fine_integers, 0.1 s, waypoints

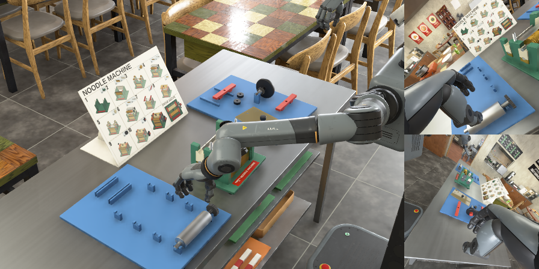R 468 -358 279, 0 -1 -100, 33 94 -1, 31, tips 17 23 123, 26 70 125, 6 70 125, -15 70 121. L 389 693 159, 0 0 -100, -100 -1 0, 49, tips 17 -14 124, 27 -80 125, 6 -80 124, -16 -80 121. Base. Camera -263 1582 1172, 47 -66 -59, -81 -58 0
46786,-35802,27894,-5296,-30941,173,3064,1674,2321,12328,2566,7040,12451,560,7031,12473,-1467,7037,12124,38923,69309,15930,22277,-22104,-11,4927,1678,-1383,12371,2653,-7962,12473,560,-7959,12444,-1559,-8042,12089,0,0,0

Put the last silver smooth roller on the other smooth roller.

46865,-35846,27911,-5164,-30957,183,3066,1668,2342,12325,2530,7063,12474,560,6991,12468,-1463,6988,12121,38605,70810,12013,22331,-22108,-90,4964,1683,-1353,12373,2637,-7900,12473,560,-7979,12488,-1555,-8048,12092,-2,0,-8
